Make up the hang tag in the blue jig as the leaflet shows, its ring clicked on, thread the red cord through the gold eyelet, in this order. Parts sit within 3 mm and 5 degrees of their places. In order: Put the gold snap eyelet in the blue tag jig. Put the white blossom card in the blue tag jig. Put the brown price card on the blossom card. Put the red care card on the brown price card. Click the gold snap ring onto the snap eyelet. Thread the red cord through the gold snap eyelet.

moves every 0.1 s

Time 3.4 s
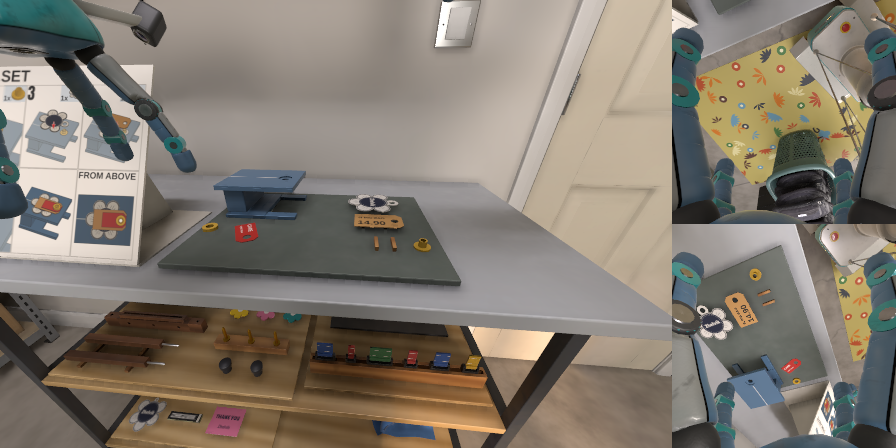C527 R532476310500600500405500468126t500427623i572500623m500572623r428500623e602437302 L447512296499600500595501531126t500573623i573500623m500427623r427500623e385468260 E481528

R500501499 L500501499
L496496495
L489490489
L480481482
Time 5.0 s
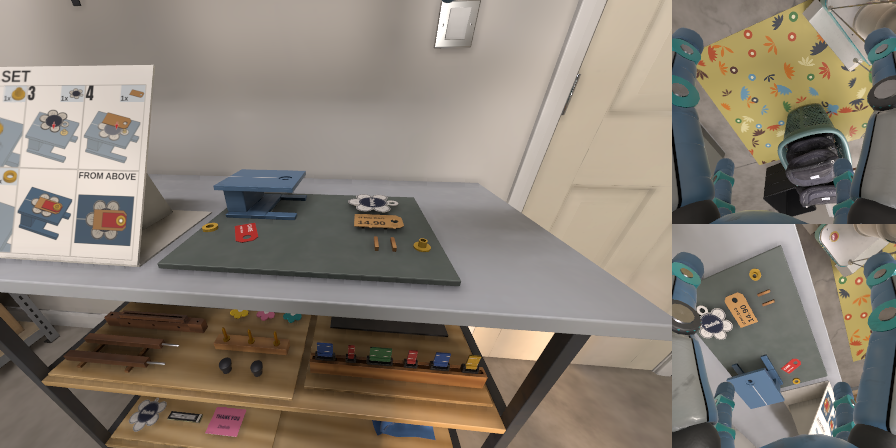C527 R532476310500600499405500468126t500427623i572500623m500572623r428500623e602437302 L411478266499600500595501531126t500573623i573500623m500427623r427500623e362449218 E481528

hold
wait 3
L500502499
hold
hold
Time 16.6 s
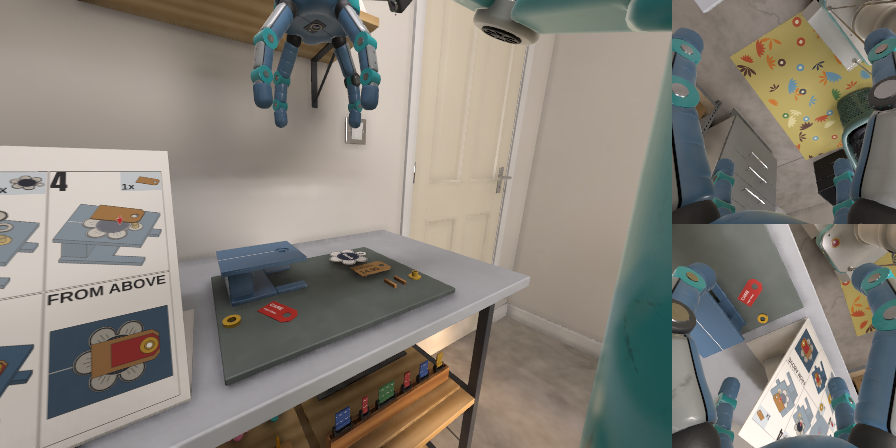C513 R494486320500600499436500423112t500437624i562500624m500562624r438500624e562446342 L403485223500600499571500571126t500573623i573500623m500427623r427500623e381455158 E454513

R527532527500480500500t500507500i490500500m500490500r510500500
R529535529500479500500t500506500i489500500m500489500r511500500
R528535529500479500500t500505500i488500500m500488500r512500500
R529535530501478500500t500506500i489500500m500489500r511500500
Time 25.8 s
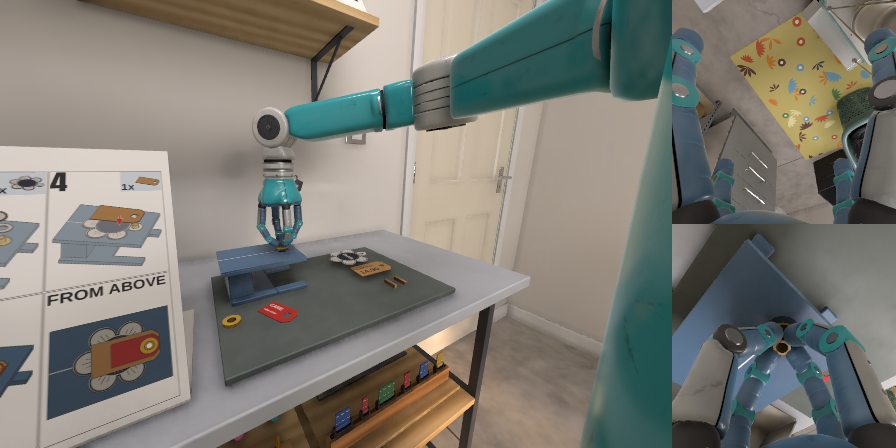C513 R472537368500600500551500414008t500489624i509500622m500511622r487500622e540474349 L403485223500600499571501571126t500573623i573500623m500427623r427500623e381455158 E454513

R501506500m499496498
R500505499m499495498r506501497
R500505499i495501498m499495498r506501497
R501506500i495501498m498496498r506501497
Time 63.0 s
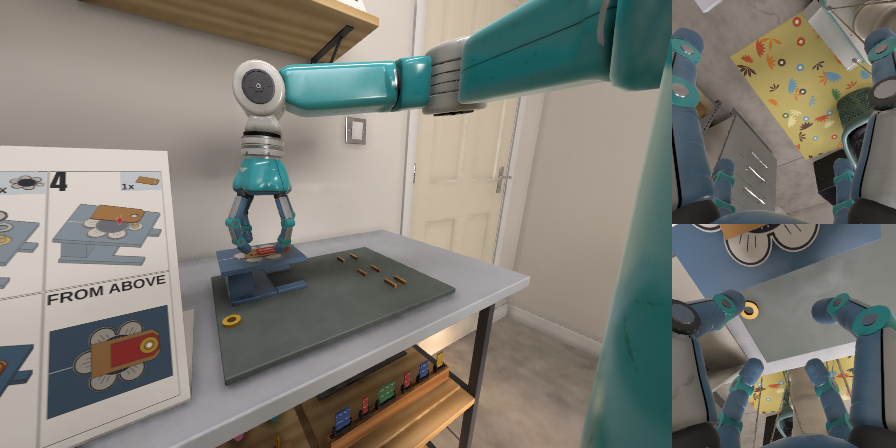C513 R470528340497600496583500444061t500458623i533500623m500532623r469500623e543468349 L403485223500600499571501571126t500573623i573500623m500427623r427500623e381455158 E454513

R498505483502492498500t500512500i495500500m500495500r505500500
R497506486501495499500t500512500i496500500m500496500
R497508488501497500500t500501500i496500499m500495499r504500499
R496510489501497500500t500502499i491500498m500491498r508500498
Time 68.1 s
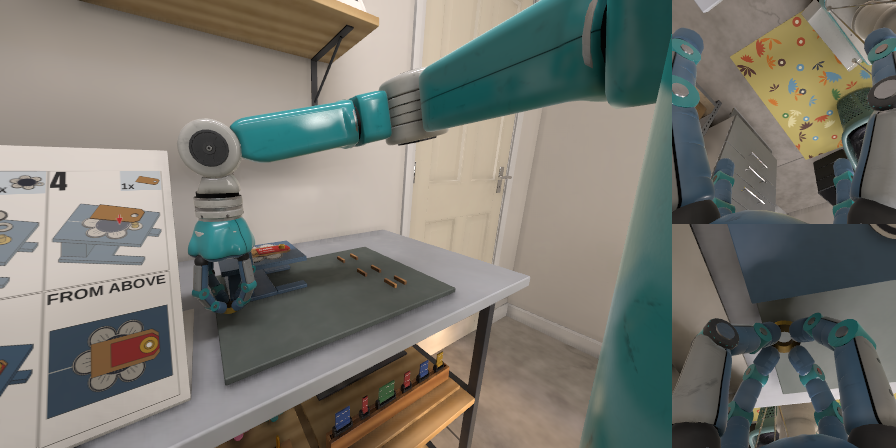C513 R459547331500600500591500458013t500487621i515500622m500514622r486500622e527478346 L403485223500600499571501571126t500573623i573500623m500427623r427500623e381455158 E454513

R501487500e501488500
hold
hold
hold
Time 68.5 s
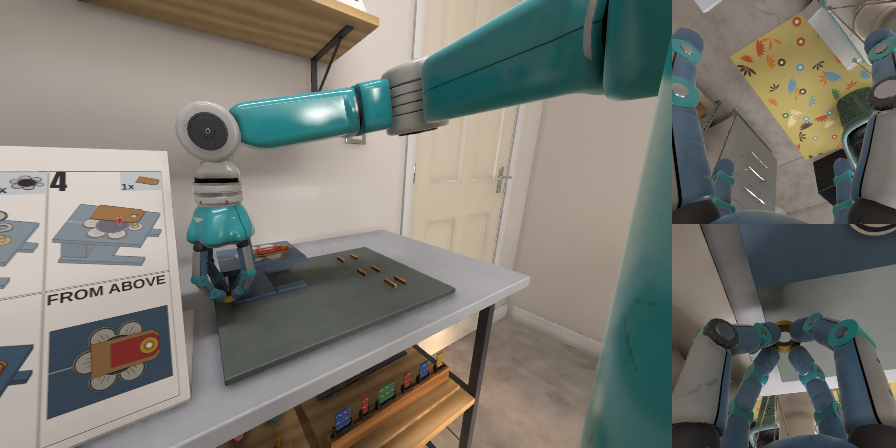C513 R459544331500600500591500458013t500487621i515500622m500514622r486500622e528476346 L403485223500600499571501571126t500573623i573500623m500427623r427500623e381455158 E454513

R503495507499500500500
R506488516498500501500
R510481527496500502500
R514477534495500502500
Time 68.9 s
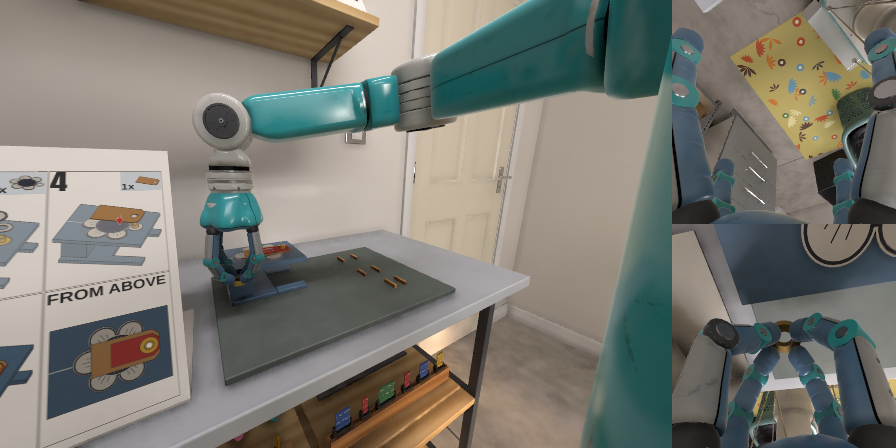C513 R462538337498600496591500458013t500487621i515500622m500514622r486500622e533474347 L403485223500600499571501571126t500573623i573500623m500427623r427500623e381455158 E454513

R516479539494500502500
R516483541494500503500
R516491543493500503500
R516498542493500503500e513502501
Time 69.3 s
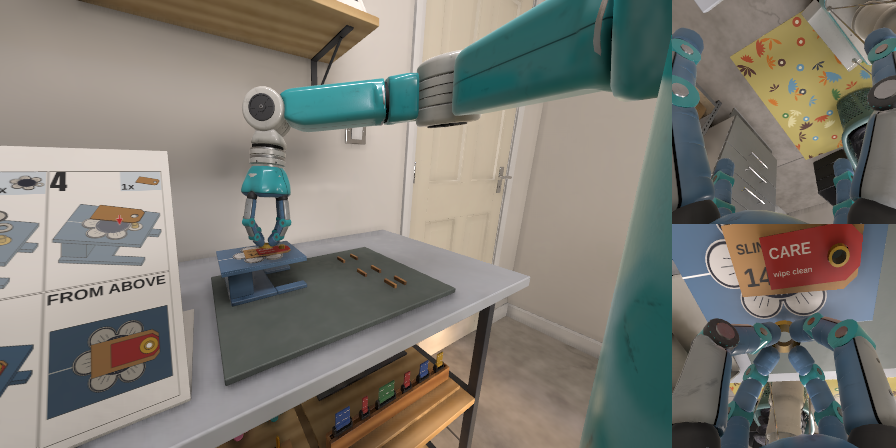C513 R468531355494599487591500458013t500487621i515500622m500514622r486500622e542473349 L403485223500600499571500571126t500573623i573500623m500427623r427500623e381455158 E454513

R513501533495500502500e506502501
R509501523497500502500e503501500
R504501511e501501501
R502501503
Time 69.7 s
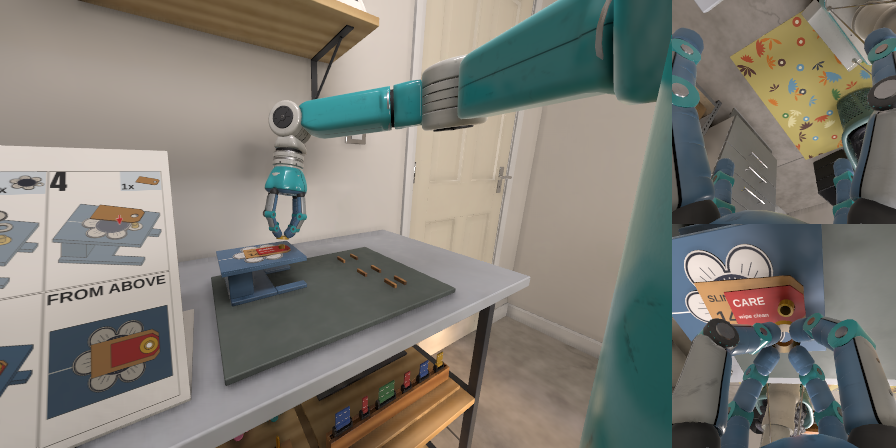C513 R473531366491598481591500458013t500487621i515500622m500514622r486500622e544474349 L403485223500600499571501571126t500573623i573500623m500427623r427500623e381455158 E454513

hold
hold
R499505503e497510500
R497509507e494529500
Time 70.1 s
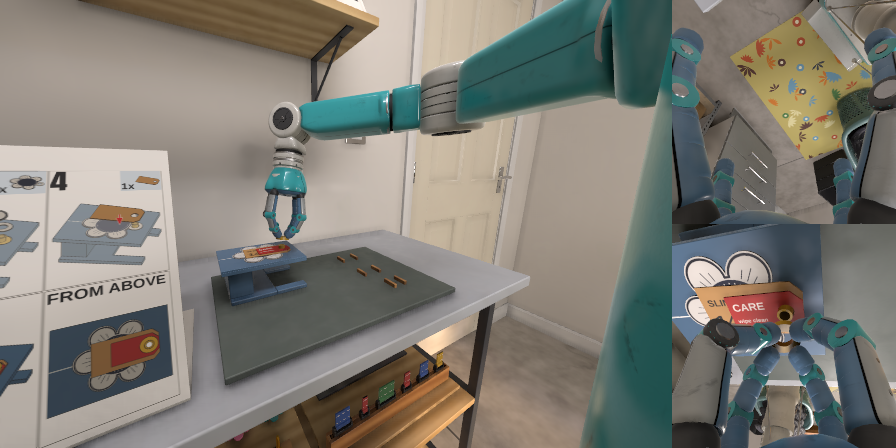C513 R472532367492598482591500458013t500487621i515500622m500514622r486500622e543476349 L403484223500600499571501571126t500573623i573500623m500427623r427500623e381455158 E454513

R497510506e495539498
R499508504e495534497
R501506501e498523497 L501501499
R500504498
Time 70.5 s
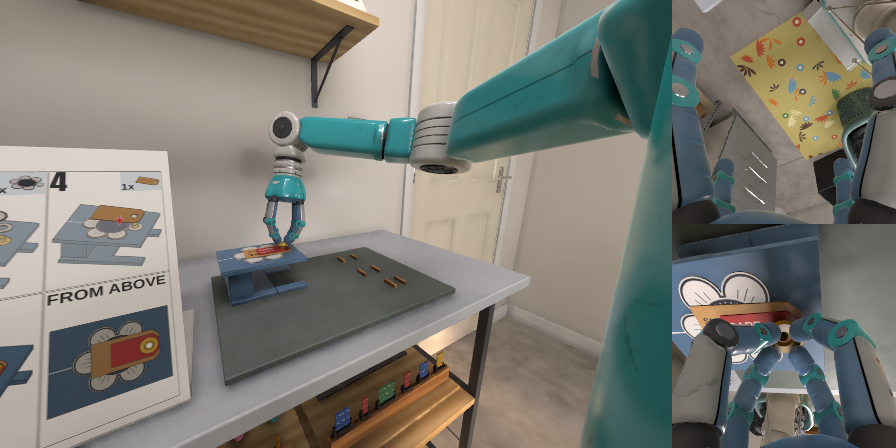C513 R472535369491598481591500458013t500487621i515500622m500514622r486500622e541490348 L403485223500600499571501571126t500573623i573500623m500427623r427500623e381455158 E454513

R500503498501500500500
R500502498502500500500
R500501497504500498500
R500501497507500496500
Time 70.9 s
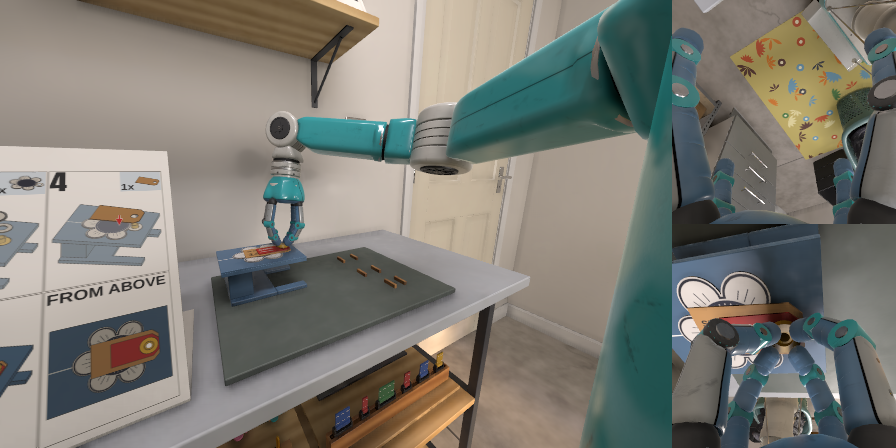C513 R471536368494599486591500458013t500487621i515500622m500514622r486500622e541490348 L403485223500600499571501571126t500573623i573500623m500427623r427500623e381455158 E454513

R499500497510500496500
R499500498511500496500
R500501498509500496500
R500502499
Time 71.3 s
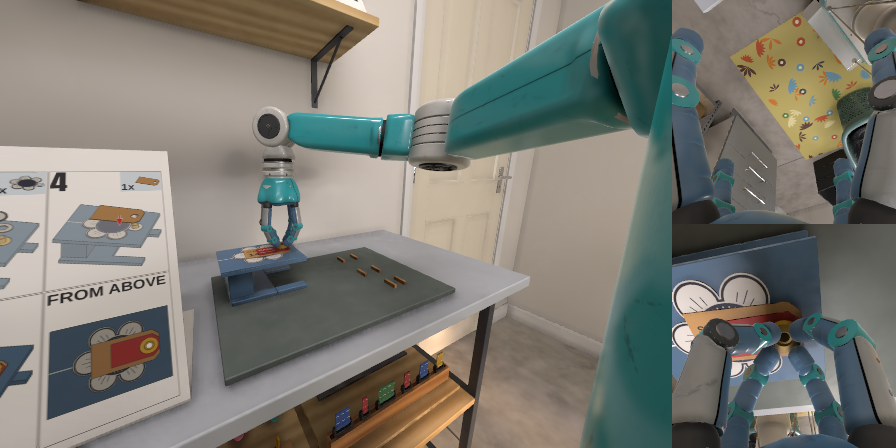C513 R471536367500600500591500458013t500487621i515500622m500514622r486500622e540489348 L403485223500600499571501571126t500573623i573500623m500427623r427500623e381455158 E454513

R501503499501500499500
R501502500
hold
hold
R501504499
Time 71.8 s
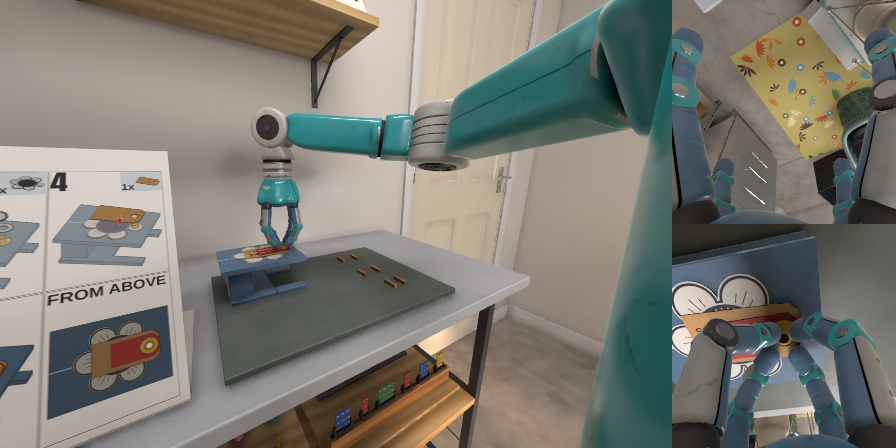C513 R471536368500600500591500458013t500487621i515500622m500514622r486500622e540489348 L403485223500600499571501571126t500573623i573500623m500427623r427500623e381455158 E454513

R501508499
R501511499
R500514499
hold
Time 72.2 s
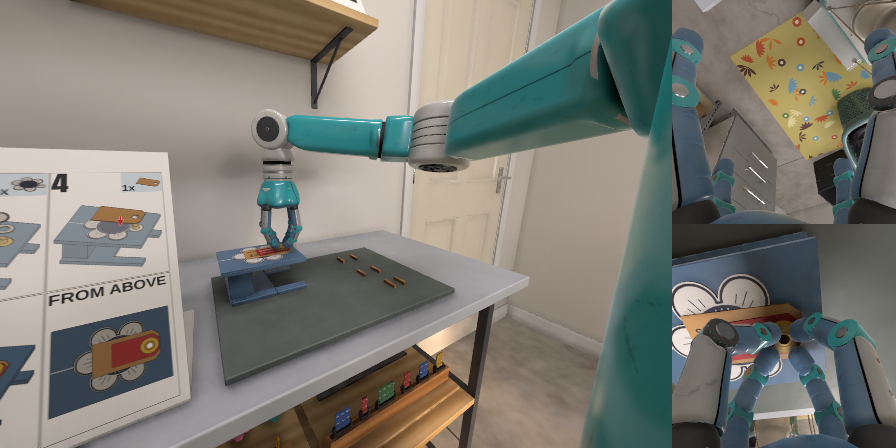C513 R471537368500600501591501457013t500487621i515500622m500514622r486500622e540490349 L403485223500600500571500571126t500573623i573500623m500427623r427500623e380455158 E454513

R501512500
R501508500
R501503500
R501501500500500500500
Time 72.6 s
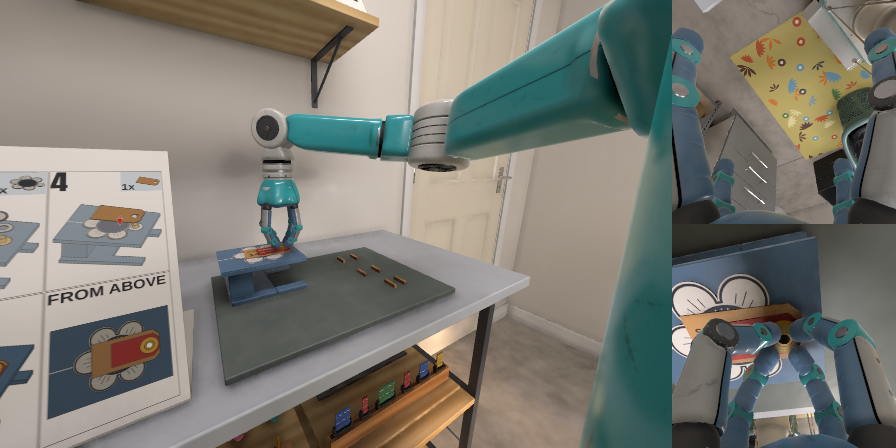C513 R471536368500600500591500458013t500487621i515500622m500514622r486500622e540489348 L403485223500600499571501571126t500573623i573500623m500427623r427500623e381455158 E454513

R501499500
hold
R500499499
hold
hold
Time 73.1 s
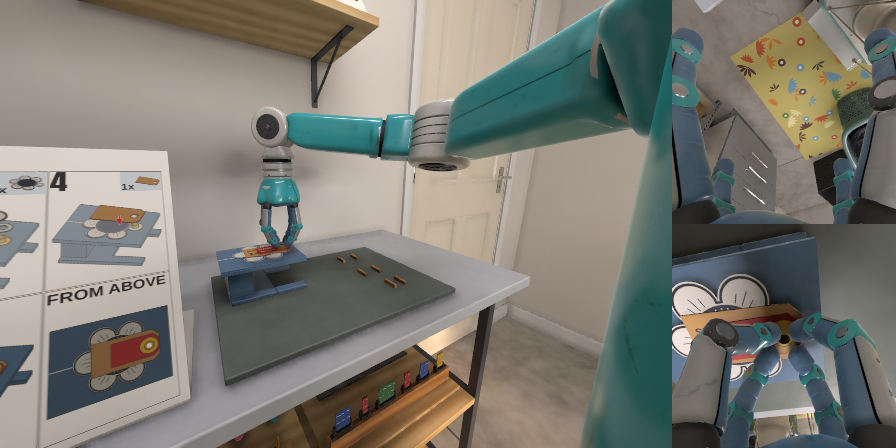C513 R471536368500600500591500458013t500487621i515500622m500514622r486500622e540489348 L403485223500600499571501571126t500573623i573500623m500427623r427500623e381455158 E454513

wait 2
R501502499
R501504499
hold
Ri484500491
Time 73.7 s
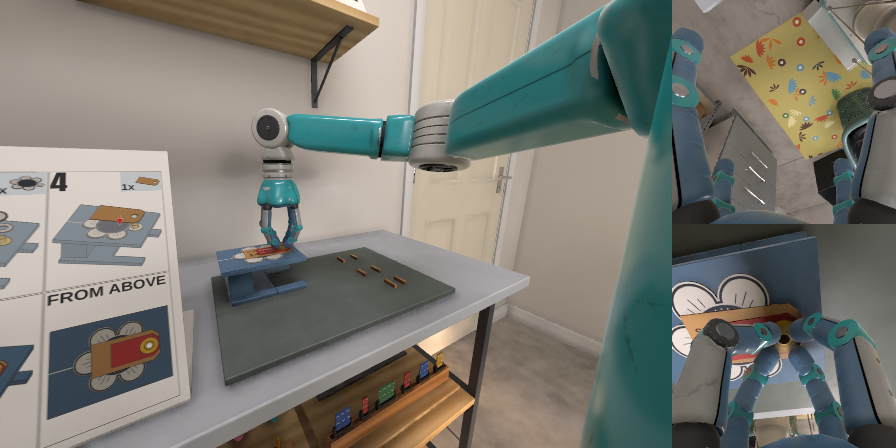C513 R471536368500600501591500458013t500487621i515500622m500514622r486500622e540489348 L403485223500600499571501571126t500573623i573500623m500427623r427500623e381455158 E454513

Rt500504497i489500494m500490494r510500494
Rt500495500i501500499m500501499r499500499
Rt500489502i509500501m500509501r490500501
Rt500487503i511500502m500511502r489500502
R500502500t500491502i512500502m500512502r489500502
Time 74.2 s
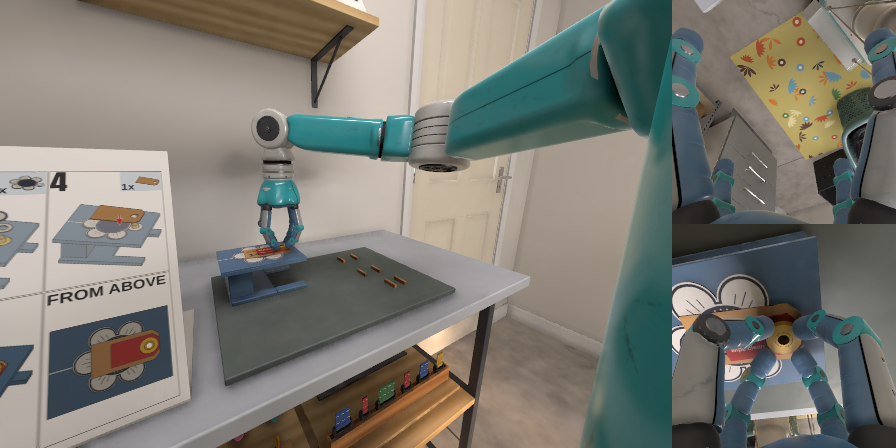C513 R471537367500600500591500458027t500479623i520500622m500520622r480500622e540490348 L403485223500600499571501571126t500573623i573500623m500427623r427500623e381455158 E454513

R500501500i506500501m500506501r495500501
Ri502500500m500502500
R501498499i499500500
R501491499
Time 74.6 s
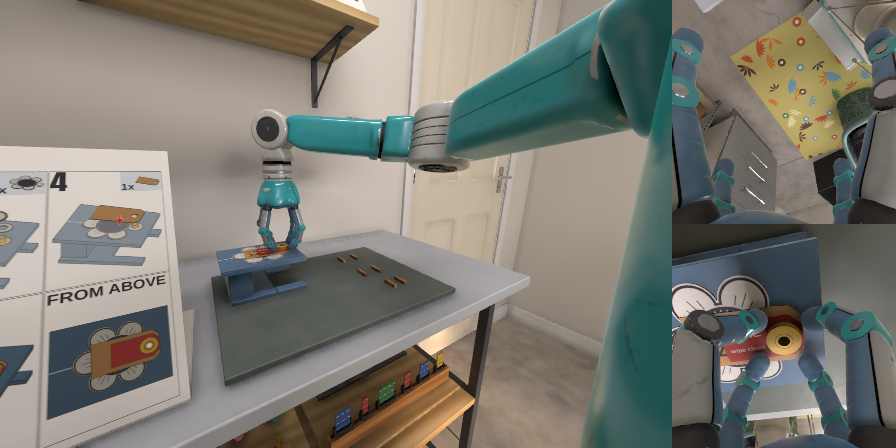C513 R471537368500600500591500458037t500475623i526500623m500525623r475500623e540489348 L403485223500600499571501571126t500573623i573500623m500427623r427500623e381455158 E454513

R501483500
R500480500
R501482500
R501490499
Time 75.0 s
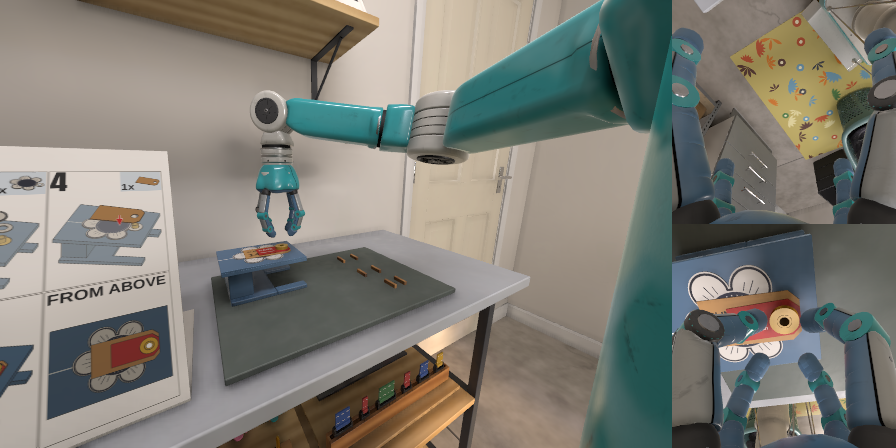C513 R471529368500600500591500458037t500475623i525500623m500525623r475500623e540486349 L403485223500600499571501571126t500573623i573500623m500427623r427500623e381455158 E454513

R501497499
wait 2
Ri501500500
Rt500494502i511500503m500506502r490500503
Rt500478504i530500504m500522504r467500504
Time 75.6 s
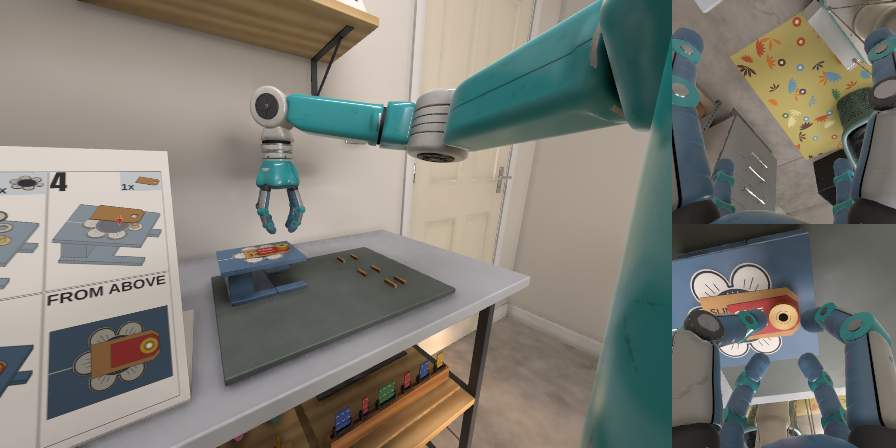C513 R471528368500600500591500458039t500474624i526500624m500526623r474500624e540485349 L403485223500600499571501571126t500573623i573500623m500427623r427500623e381455158 E454513

Rt500466503i550500497m500538502r446500496
Rt500461498i554500488m500541498r441500485
Ri542500485m500530496r457500482
Rt500484496i527500485
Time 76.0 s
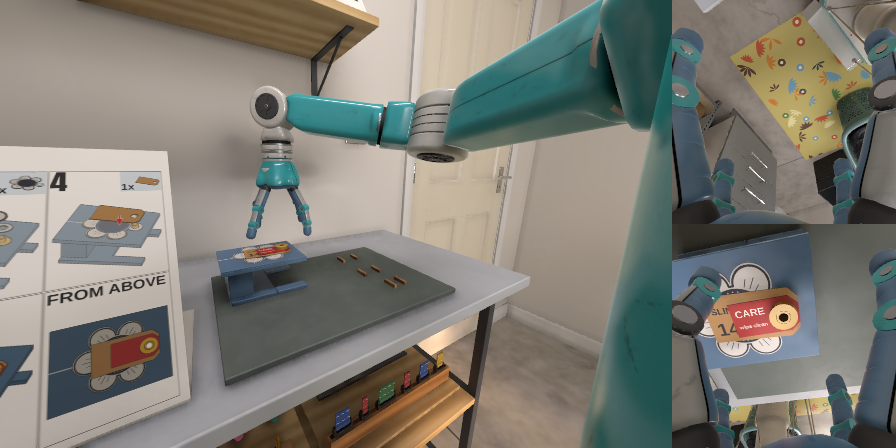C513 R471528368500600500591500458119t500434625i581500619m500566625r414500617e540485349 L403485223500600499571501571126t500573623i573500623m500427623r427500623e381455158 E454513

Rt500493498i513500491r491500493
Ri508500494r494500495
Rr497500497
R501500498t500505500m500496499r497500497
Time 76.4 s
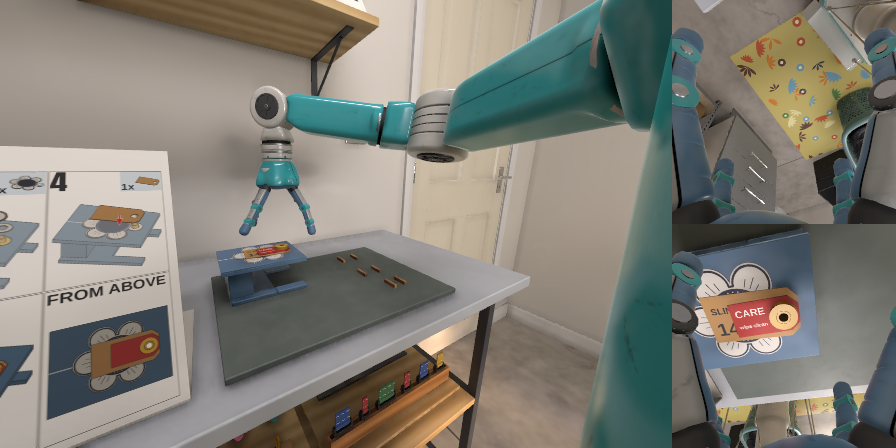C513 R471528368500600500591500458126t500427623i596500609m500572623r405500610e540486349 L403485223500600499571501571126t500573623i573500623m500427623r427500623e381455158 E454513

R504496490500502500500t500513500m500488500r499500499
R508491479500505500500
R512486467500508500500t500510500m500489500
R516482459500511500500t500507500m500489500e517491502
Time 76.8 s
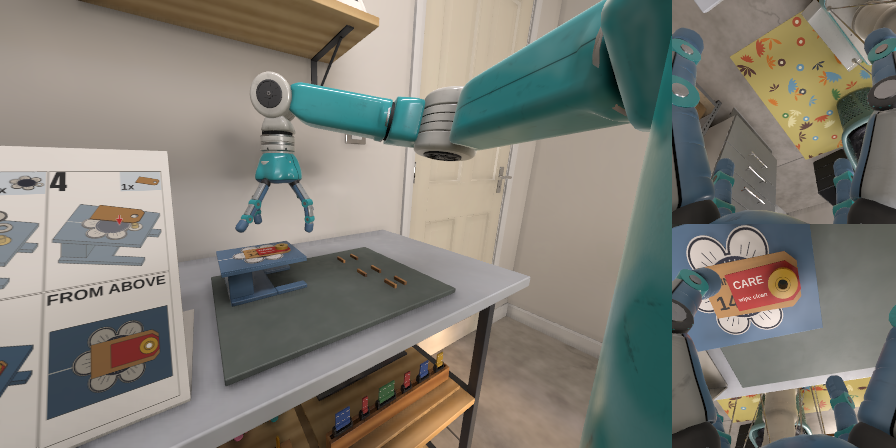C513 R474524359500600501587500451107t500440623i596500608m500560624r406500611e544485349 L403485223500600499571501571126t500573623i573500623m500427623r427500623e381455158 E454513

R517481455500511500500t500505500m500489500e518481502
R517481454499511500500t500505500m500489500r498500498e513478501
R517481455499512500500t500505500m500489500
R516481457499511500500t500507500m500489497
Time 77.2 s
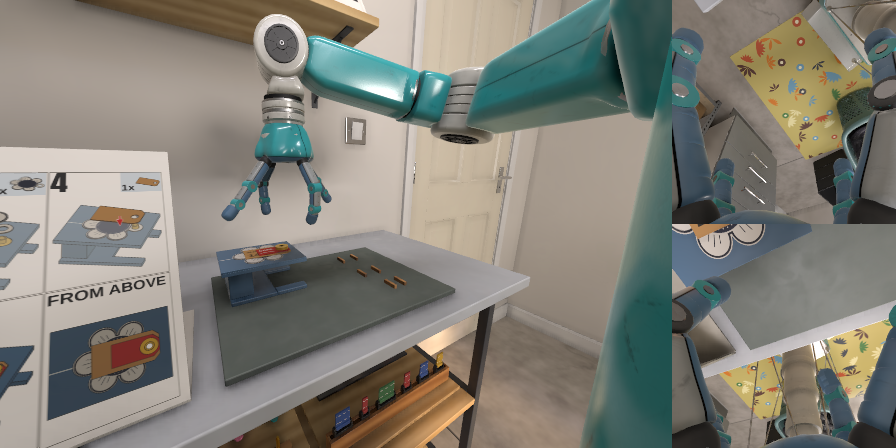C513 R481516339500600501577501437088t500446623i596500609m500548624r406500611e550478350 L403485223500600499571501571126t500573623i573500623m500427623r427500623e381455158 E454513

R513485465499508499500t500508500m500488493e503485499 Le500501500
R509490476499506499500t500508500m500488490e503482499
R505495487t500508498m500488490
Rt500507496m500489493
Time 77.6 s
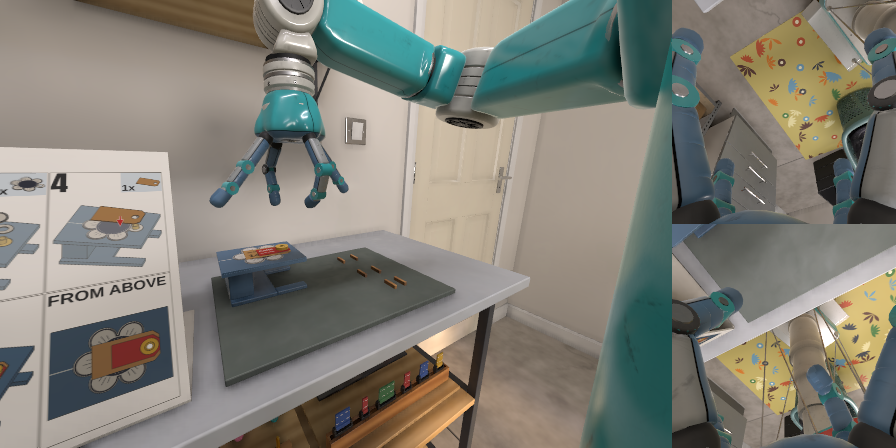C513 R485511328500600500571500430063t500456623i596500609m500533614r406500611e552472349 L403485223500600499571500571126t500573623i573500623m500427623r427500623e381455158 E454513

R501501500500500500500t500509493m500489497
R500501500t500512490m500490499
Rt500513492m500488500
Rm500495500
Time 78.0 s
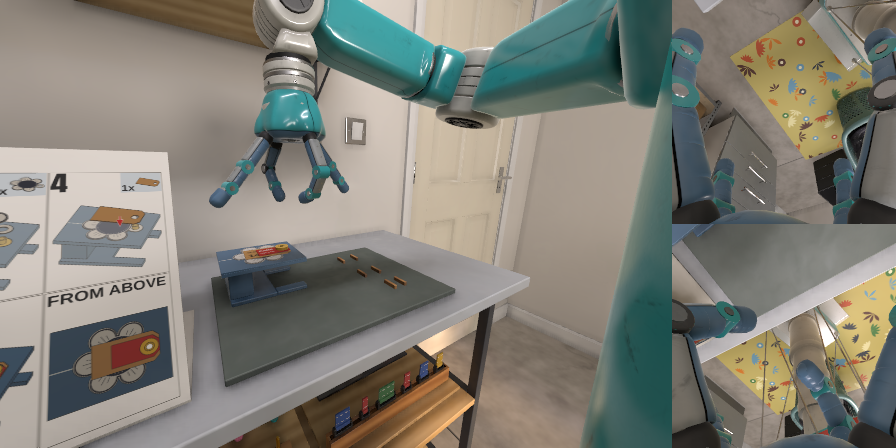C513 R485511328500600500571500430038t500469613i596500609m500521611r406500611e552472349 L403485223500600499571501571126t500573623i573500623m500427623r427500623e381455158 E454513

Rt500506498m500495500
Rt500505499m500497500
Rt500505500 E505502
Rt500507500 E526509
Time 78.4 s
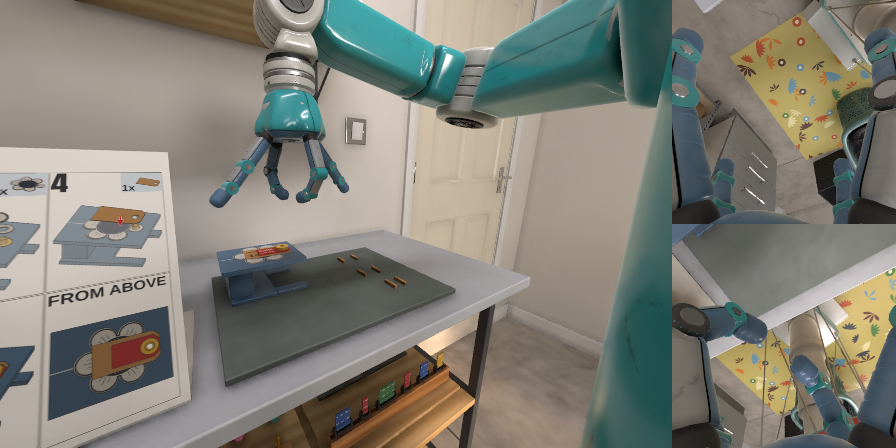C513 R485511328500600500571500429026t500477611i596500609m500516612r406500611e552472349 L403485223500600499571501571126t500573623i573500623m500427623r427500623e380455158 E455513

Rt500506500 E553518
Rt500505500 E574525
E573525
Rt500501499i499500501m500496498r499500499 E551518
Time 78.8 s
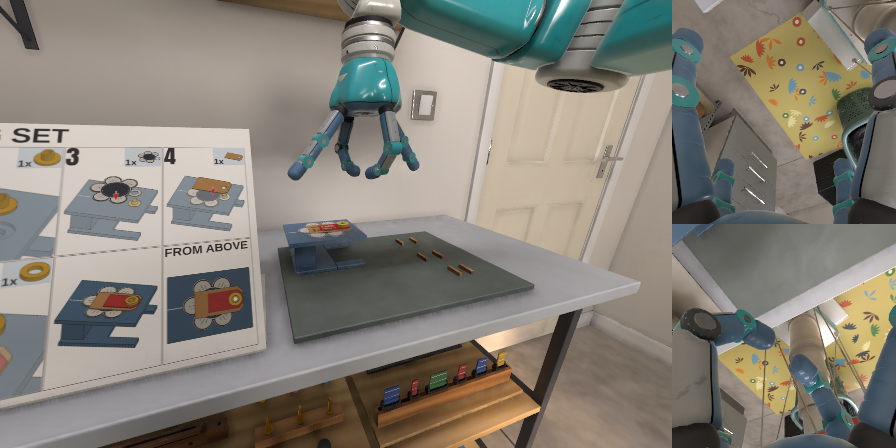C518 R512509328500600500550500414019t500483612i596500609m500515612r406500611e582470331 L405483247500600499587501550126t500573623i573500623m500427623r427500623e367453191 E470518

Rt500501499i497500503r501500500
Rt500501499i496500503r502500501
Rt500501499i496500503r501500501
Ri497500502
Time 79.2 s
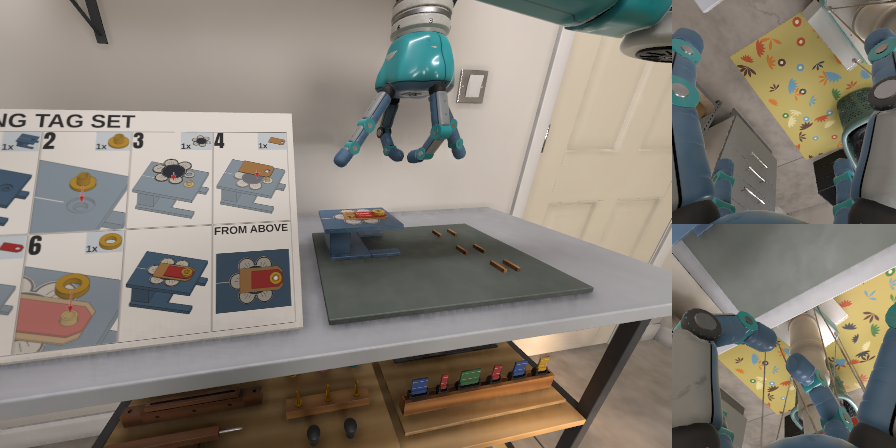C520 R521508326500600500542500409014t500484610i592500612m500512610r410500614e591469323 L408482256500600500591501542126t500573623i573500623m500427623r427500623e364452203 E475520

Ri495500503r499500499
Ri495500504
R500501499t500501501i506500496m500503501r496500496 L500501499 B500499499
Ri507500495r494500495 B499499493
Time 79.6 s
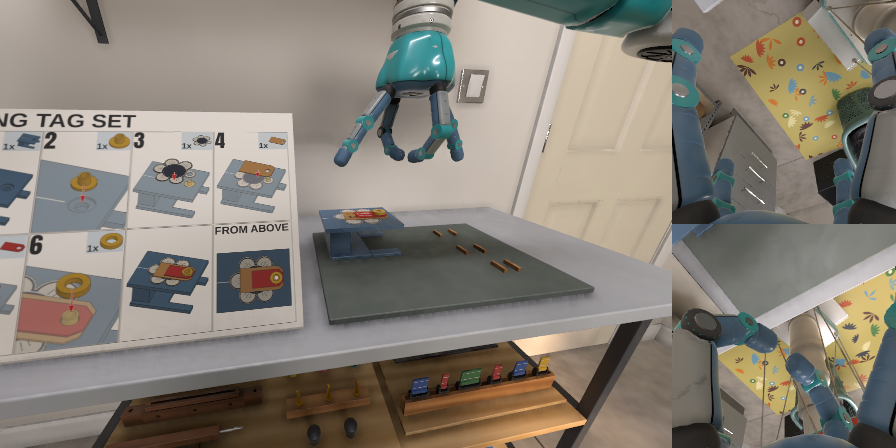C520 R521508326500600500542500409014t500485610i589500614m500512610r409500613e591469323 L408482256500600500591501542126t500573623i573500623m500427623r427500623e364452203 E475520

Ri507500494 B496499481
B493499465
B490499450
R502500499 L501500500 B488497438
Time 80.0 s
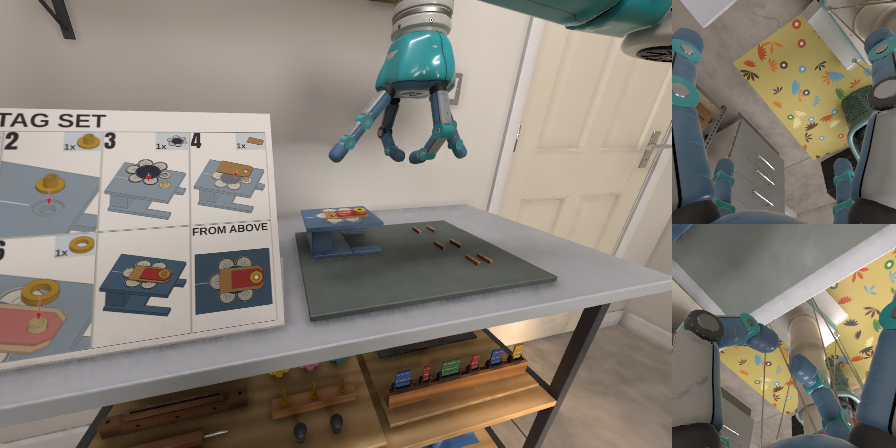C520 R521508326500600500542500409015t500485611i593500611m500514611r404500608e591469323 L408482256500600500591500542126t500573623i573500623m500427623r427500623e364452203 E475520

Ri502500498 B487496428
Ri502500498 B486495420
R501501500i502500498 L501501500 B485493416
Ri502500498 B485491416
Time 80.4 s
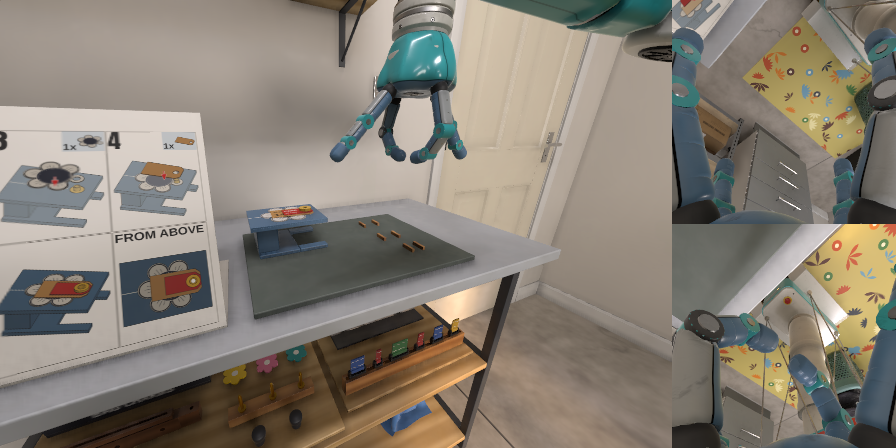C520 R521508326500600500542500409016t500485611i592500612m500514611r404500608e591469323 L408482256500600500591501542126t500573623i573500623m500427623r427500623e364452203 E475520

Ri504500496 B486489418
B488487424
B490485435
B492483449
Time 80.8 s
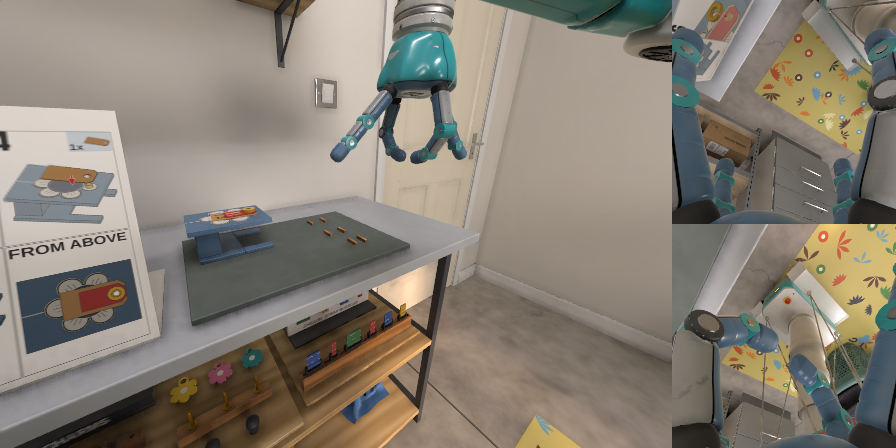C520 R521508326500600500542500409016t500485611i592500612m500514611r404500608e591469323 L408482256500600500591501542126t500573623i573500623m500427623r427500623e364452203 E475520

L500501499 B495481465
R499501500 B499480477
L500501499 B501479482
B501479485
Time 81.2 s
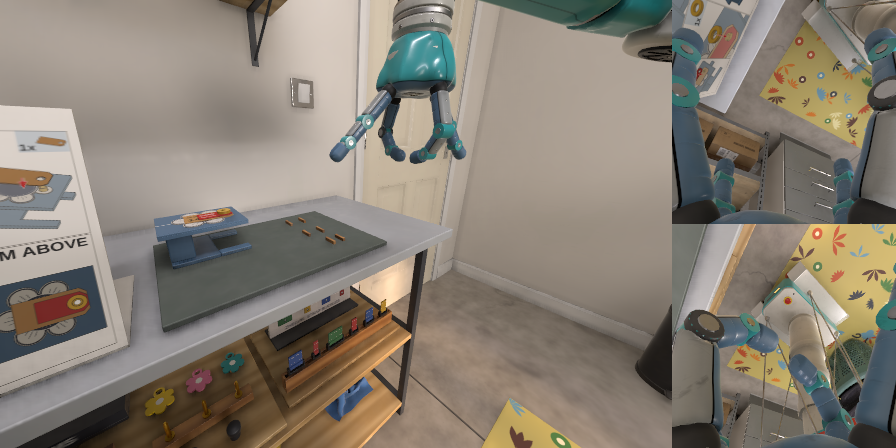C520 R521508326500600500542500409016t500485611i592500612m500514611r404500608e591469322 L408482256500600499591501542126t500573623i573500623m500427623r427500623e364452203 E475520

B502478478
B503478469
B504477466
B505476461
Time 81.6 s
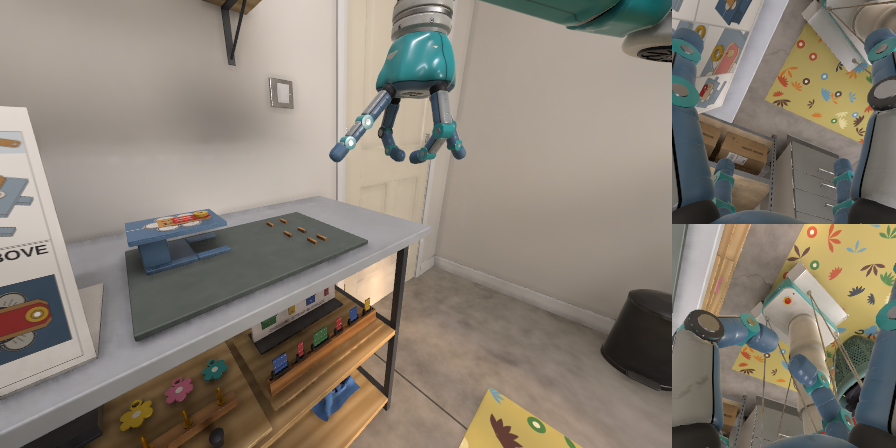C520 R521508326500600500542500409016t500485611i592500612m500514611r404500608e591469323 L408482256500600500591501542126t500573623i573500623m500427623r427500623e364452203 E475520

B505475458
B505474457
B504472451
R501501500 B504471445
